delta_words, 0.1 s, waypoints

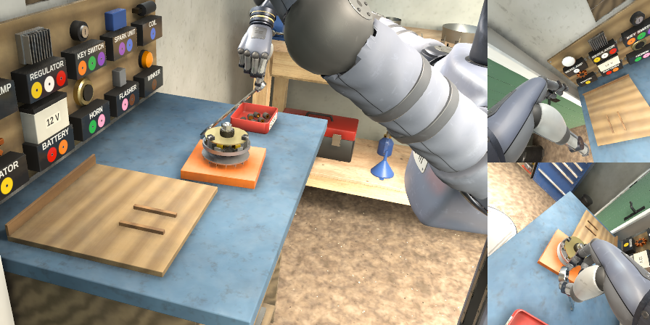R 63 400 1193, -1 100 1, -19 1 -98, 11, tips 14 30 124, 15 66 125, 7 45 63, -10 43 56, -22 42 51. L -118 126 789, 0 100 0, 100 0 -8, 96, tips 15 12 123, 21 -106 124, 4 -106 125, -13 -107 122, -28 -104 102. Base. Camera 570, 3 46 89, 100 -6 0

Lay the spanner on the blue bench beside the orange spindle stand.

R right 45 down 94 near 26 tipnear 1 cw 3 close 10t502523492i504477492m500500500r500499500l500500500 L near 1 cw 1 B500500501
